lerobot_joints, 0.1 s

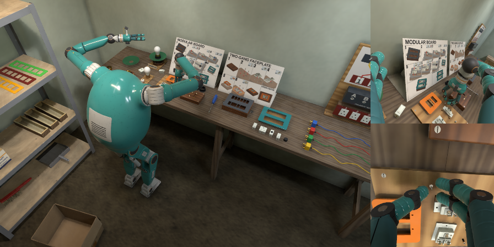R joints 85 42 -59 86 80 -96 -131, 517 -106 864, -7 1 -100, -98 -18 7, 9, tips 0 -13 145, 12 13 146, -12 13 146. L joints 35 88 -7 118 133 -17 71, 533 213 1163, 64 -76 -7, -70 -62 35, 126, tips 0 75 145, 12 -74 147, -12 -74 147. Torso joints 446. Base. Camera -862 -991 2171, 58 35 -73, 51 -86 0
{"right_j1.pos": 84.7, "right_j2.pos": 41.8, "right_j3.pos": -59.1, "right_j4.pos": 85.6, "right_j5.pos": 80.3, "right_j6.pos": -96.3, "right_j7.pos": -131.0, "right_grip.pos": 7, "right_thumb_x.pos": 0.0, "right_thumb_y.pos": -13.5, "right_thumb_z.pos": 145.3, "right_index_x.pos": 11.5, "right_index_y.pos": 12.7, "right_index_z.pos": 146.5, "right_middle_x.pos": -11.5, "right_middle_y.pos": 12.6, "right_middle_z.pos": 146.4, "left_j1.pos": 35.0, "left_j2.pos": 88.2, "left_j3.pos": -7.4, "left_j4.pos": 118.1, "left_j5.pos": 133.1, "left_j6.pos": -16.9, "left_j7.pos": 70.7, "left_grip.pos": 100, "left_thumb_x.pos": 0.0, "left_thumb_y.pos": 74.9, "left_thumb_z.pos": 145.4, "left_index_x.pos": 11.5, "left_index_y.pos": -73.7, "left_index_z.pos": 146.9, "left_middle_x.pos": -11.5, "left_middle_y.pos": -73.7, "left_middle_z.pos": 146.9, "t1.pos": 445.7, "forward.pos": 0.0, "left.pos": 0.0, "turn_left.pos": 0.0}

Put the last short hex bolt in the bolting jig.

{"right_j1.pos": 83.8, "right_j2.pos": 41.4, "right_j3.pos": -59.5, "right_j4.pos": 85.3, "right_j5.pos": 79.4, "right_j6.pos": -95.3, "right_j7.pos": -131.3, "right_grip.pos": 5, "right_thumb_x.pos": 0.0, "right_thumb_y.pos": -11.8, "right_thumb_z.pos": 145.3, "right_index_x.pos": 11.5, "right_index_y.pos": 10.7, "right_index_z.pos": 146.4, "right_middle_x.pos": -11.5, "right_middle_y.pos": 11.6, "right_middle_z.pos": 146.4, "left_j1.pos": 35.0, "left_j2.pos": 88.2, "left_j3.pos": -7.4, "left_j4.pos": 118.1, "left_j5.pos": 133.1, "left_j6.pos": -16.9, "left_j7.pos": 70.7, "left_grip.pos": 100, "left_thumb_x.pos": 0.0, "left_thumb_y.pos": 75.1, "left_thumb_z.pos": 145.9, "left_index_x.pos": 11.5, "left_index_y.pos": -73.6, "left_index_z.pos": 147.0, "left_middle_x.pos": -11.5, "left_middle_y.pos": -73.6, "left_middle_z.pos": 147.0, "t1.pos": 445.7, "forward.pos": 0.1, "left.pos": 0.0, "turn_left.pos": 0.0}
